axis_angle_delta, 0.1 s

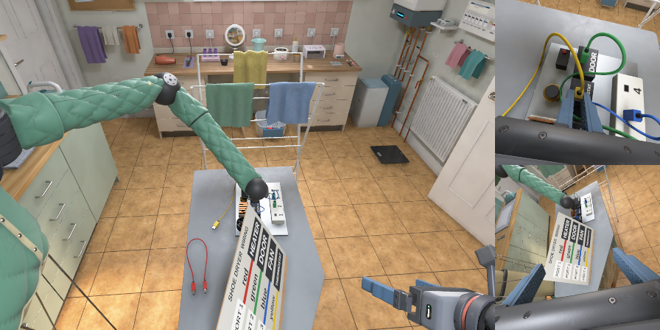R 889 -226 1358, -18 75 -64, 95 -4 -31, 110. L 793 481 910, 10 64 -77, 99 -16 -1, 12. Base. Camera 582 -429 1837, 15 76 -63, 98 -19 1

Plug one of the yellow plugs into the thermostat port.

right position: 0.0 0.0 0.0; rotation: -0.63 -0.78 -0.05 0.1
left position: 0.1 0.1 -0.1; rotation: -0.81 -0.43 -0.41 0.2; gripper: 2.7
base: 0.0 0.0 0.0
